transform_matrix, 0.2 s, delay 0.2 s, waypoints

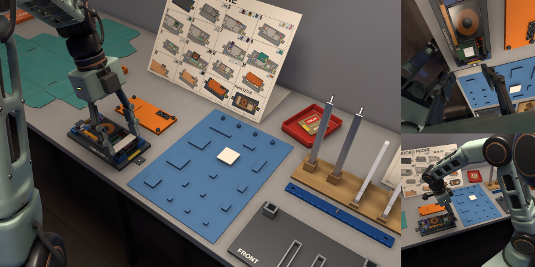R 425 94 80, -9 -27 -96, 96 -29 -1, 67. Base. Camera -87 -291 671, 68 25 -68, 36 -93 1
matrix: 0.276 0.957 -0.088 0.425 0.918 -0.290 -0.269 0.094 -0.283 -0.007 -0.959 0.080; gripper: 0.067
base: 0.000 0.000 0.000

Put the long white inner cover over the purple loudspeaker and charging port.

matrix: 0.277 0.957 -0.082 0.466 0.921 -0.289 -0.263 0.189 -0.276 -0.003 -0.961 0.079; gripper: 0.056
